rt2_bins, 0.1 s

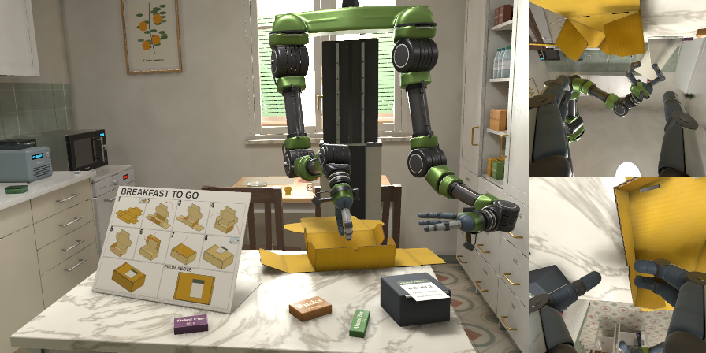R 570 -17 970, 7 13 -99, -99 -12 -8, 40, tips 0 -30 129, 12 28 130, -12 28 130. L 476 208 985, -5 -100 -7, 99 -6 10, 126, tips 0 76 146, 12 -74 147, -12 -74 147. Base. Camera 1841 -29 1381, -97 -17 -18, -16 99 -4

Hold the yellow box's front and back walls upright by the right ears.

0 128 128 128 127 127 129 173 128 128 128 128 128 128 128 128 128 128 128 128 128 128 128 0 128 128 128 128 128 128 128 128 128 128 128 128
